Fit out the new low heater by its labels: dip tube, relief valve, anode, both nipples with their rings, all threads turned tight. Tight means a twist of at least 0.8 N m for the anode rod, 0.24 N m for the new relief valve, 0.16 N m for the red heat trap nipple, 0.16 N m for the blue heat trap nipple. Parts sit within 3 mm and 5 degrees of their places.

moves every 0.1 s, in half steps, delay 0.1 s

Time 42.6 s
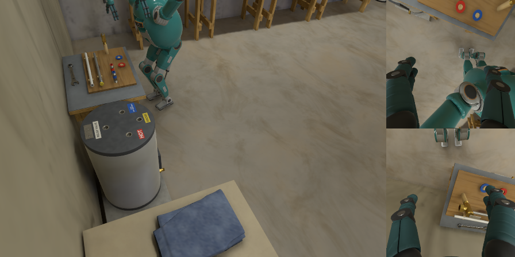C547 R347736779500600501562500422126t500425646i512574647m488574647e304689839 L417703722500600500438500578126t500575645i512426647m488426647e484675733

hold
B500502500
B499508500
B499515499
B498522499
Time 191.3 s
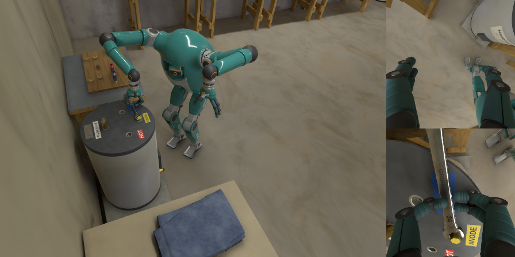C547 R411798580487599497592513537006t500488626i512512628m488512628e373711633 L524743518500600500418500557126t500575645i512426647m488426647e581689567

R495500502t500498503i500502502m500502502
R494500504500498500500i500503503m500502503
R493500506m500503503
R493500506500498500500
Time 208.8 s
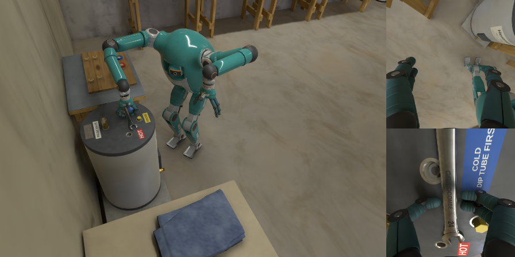C547 R404801559497600498591503542033t500474629i512524630m488524630e378718625 L524743518500600500418500557126t500575645i512426647m488426647e581689566

Rt500513500i500489501m500489501
Rt500507500i500494500m500494500
Rt500503498i500497499m500497499
Rt500507494i500495496m500495496
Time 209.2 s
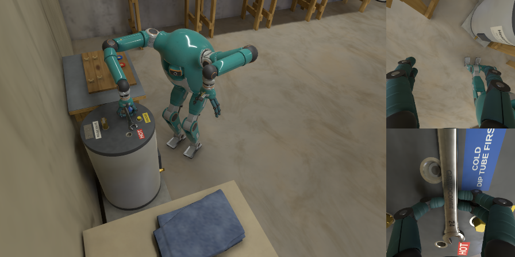C547 R404801559497600498591503541022t500480629i512519630m488519630e378718625 L524743518500600500418500557126t500575645i512426647m488426647e581689567

Rt500514490i500489493m500489493
Rt500514491i500488494m500488494
Rt500515492i500486494m500486494
Ri500486495
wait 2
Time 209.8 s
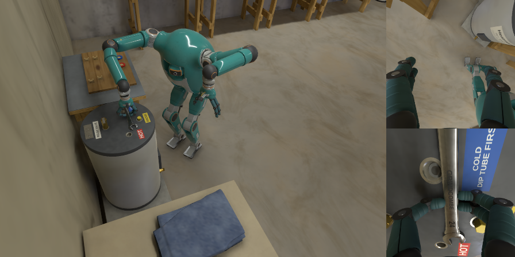C547 R404802559497600498591504541018t500483627i512518629m488518629e378718625 L524743518500600500418500557126t500575645i512426647m488426647e581689567

R497502501i500486494
R497500501
R497498501
R500496500
R500496500
R500494500500500500500
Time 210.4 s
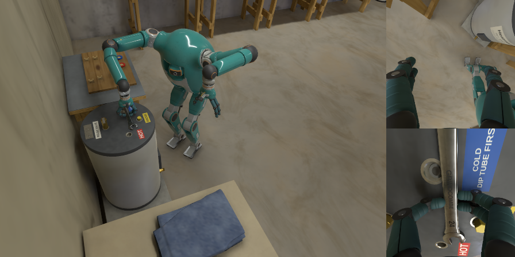C547 R404801559496600498591504541018t500482628i512518629m488518629e378718625 L524743518500600500418500557126t500575645i512426647m488426647e581689567

R500492500
R500492500
R500490500
R500488500t500515490i500491495m500491496
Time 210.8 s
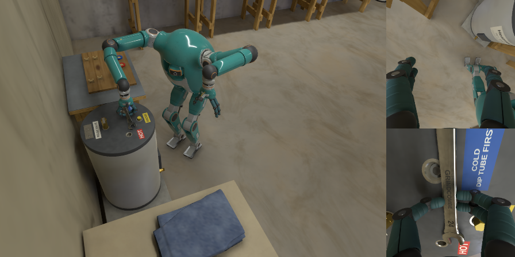C547 R404800560496600499591504541017t500481630i512516629m488516628e378717625 L524743518500600500418500557126t500575645i512426647m488426647e581689567

R500486500t500513492i500493497m500493498
R500484500t500510493i500496498m500496499
R501486498t500508494i500498499m500498500
R503492499t500505496i500499500m500500501
